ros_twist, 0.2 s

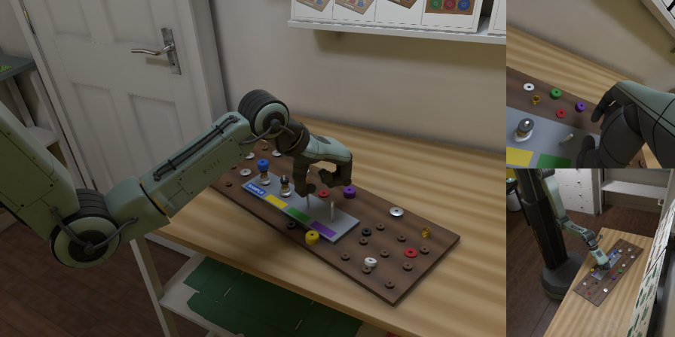R 644 -70 885, 0 1 -100, 98 -19 0, 15, tips 22 32 129, 23 81 130, 8 52 89, -13 48 79. Base. Camera 142 -632 1473, 43 70 -57, 80 -58 -12

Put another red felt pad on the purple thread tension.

twist: {linear: {x: 0.041, y: -0.210, z: 0.000}, angular: {x: -0.01, y: 0.03, z: -1.33}}
gripper: {position: 0.016}
thumb: {thumb_x: 0.000, thumb_y: 0.000, thumb_z: 0.000}
index: {index_x: 0.000, index_y: 0.000, index_z: 0.000}
middle: {middle_x: 0.000, middle_y: 0.000, middle_z: 0.000}
ring: {ring_x: 0.000, ring_y: 0.000, ring_z: 0.000}
cmd_vel: {linear: {x: 0.000, y: 0.000}, angular: {z: 0.00}}
